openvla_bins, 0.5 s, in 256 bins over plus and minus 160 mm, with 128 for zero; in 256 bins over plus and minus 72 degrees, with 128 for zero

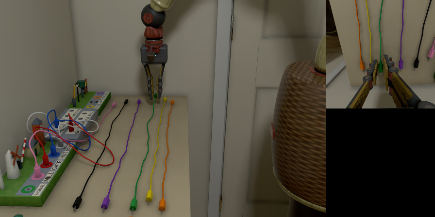R -28 -58 1197, 2 90 43, -100 -1 6, 13. Base. Camera 433, -1 -93 -36

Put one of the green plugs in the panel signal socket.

79 98 70 95 153 145 1 128 128 128
